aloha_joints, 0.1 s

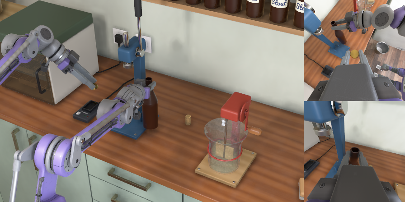R joints -9 21 98 24 14 -27, 732 -36 233, 91 24 -34, 26 -97 0, 27. L joints 4 10 70 39 67 -73, 542 76 310, 34 -55 -76, -85 -52 0, 28. Torso joints 293. Camera -552 -908 1264, 67 45 -58, 53 -84 -4
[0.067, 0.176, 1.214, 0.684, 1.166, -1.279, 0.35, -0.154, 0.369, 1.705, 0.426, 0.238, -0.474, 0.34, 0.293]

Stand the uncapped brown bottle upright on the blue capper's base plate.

[0.068, 0.175, 1.215, 0.684, 1.167, -1.280, 0.01, -0.188, 0.292, 1.739, 0.416, 0.240, -0.469, 0.00, 0.293]
